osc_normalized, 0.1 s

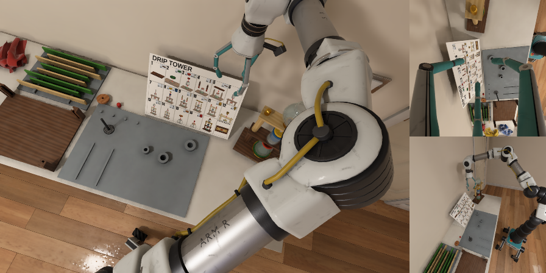R 92 -810 422, 0 0 -100, 36 93 0, 77, tips 0 -45 199, 39 23 200, -38 22 199. Base. Camera 3 -365 1001, 11 -37 -92, -85 -51 10

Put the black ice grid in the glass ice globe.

[0.089, 0.054, -0.057, -0.004, -0.003, 0.110, 0.12, 0.000, 0.000, 0.000, 0.000, 0.000, 0.000, 0.000, 0.000, 0.000, 0.000, 0.000, 0.000]
